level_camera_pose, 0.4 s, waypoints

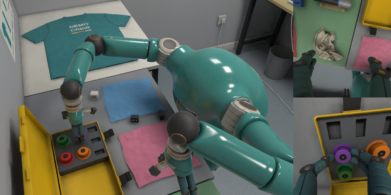R -285 856 669, -7 100 -4, 34 -1 -94, 37, tips 0 -27 145, 12 28 147, -12 28 146. L 79 677 361, 0 100 0, -48 0 88, 126, tips 0 75 145, 12 -74 147, -12 -74 147. Base. Camera 1689, 0 70 72, 100 0 0
R429714417493600496534499406037t500500500i500500500m500500500 L520669340500600500452500588126t500500500i500500500m500500500 B500500500

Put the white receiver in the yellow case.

R429714417493600496534499406049t500493500i500505500m500506500
